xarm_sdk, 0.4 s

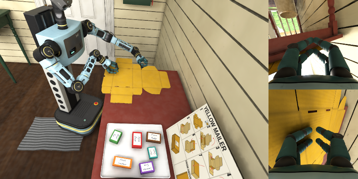R 392 114 800, 71 24 -66, 63 20 75, 8, tips 19 -10 129, 19 15 131, -19 15 131, -19 -10 129. L 598 360 741, 72 -65 -26, 69 69 20, 0, tips 19 7 131, 19 -6 131, -19 -7 131, -19 6 131. Base. Camera 799 -848 1594, -17 70 -69, 95 30 8
right.set_servo_cartesian([392.0, 113.8, 800.2, 131.5, -0.4, 108.4])
right.set_gripper_position(63)
right.move_thumb(18.6, -9.8, 129.2)
right.move_index(18.6, 14.7, 131.2)
right.move_middle(-18.6, 14.7, 131.2)
right.move_ring(-18.6, -9.5, 129.0)
left.set_servo_cartesian([598.3, 359.7, 741.2, 141.8, 70.8, 98.3])
left.set_gripper_position(0)
left.move_thumb(18.7, 6.8, 130.5)
left.move_index(18.6, -5.9, 130.9)
left.move_middle(-18.6, -6.5, 130.9)
left.move_ring(-18.6, 6.0, 131.3)
base.move(0.0, 0.0, 0.0)

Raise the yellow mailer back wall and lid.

right.set_servo_cartesian([393.5, 112.8, 793.7, 131.7, -0.1, 108.4])
right.set_gripper_position(217)
right.move_thumb(18.6, -30.1, 134.0)
right.move_index(18.6, 15.1, 131.3)
right.move_middle(-18.6, 15.1, 131.3)
right.move_ring(-18.6, -30.8, 133.8)
left.set_servo_cartesian([600.0, 360.0, 741.1, 141.6, 70.8, 98.1])
left.move_thumb(18.8, 4.4, 129.5)
left.move_index(18.6, -1.8, 129.0)
left.move_middle(-18.6, -2.5, 128.9)
left.move_ring(-18.6, 1.4, 129.1)
